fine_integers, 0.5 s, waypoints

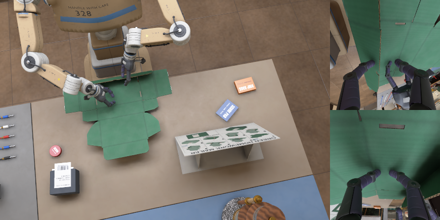R 408 -22 19, 0 43 -90, -100 -1 0, 18, tips 0 -18 146, 0 17 146. L 335 59 74, 37 -33 -87, 93 13 35, 46, tips 0 31 146, 0 -32 147. Base. Camera 1040 119 1545, -32 7 -94, 20 98 1
40782,-2226,1889,-19830,19644,4454,1841,0,-1807,14580,0,1694,14641,33451,5863,7367,17880,19223,187,4646,0,3128,14631,0,-3178,14654,0,0,0

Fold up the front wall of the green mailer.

40563,-2053,501,-19869,19698,4450,2637,0,-2432,14802,0,1894,14941,34808,5764,6446,17802,19176,627,2913,0,3132,14630,0,-2162,14474,3,1,1
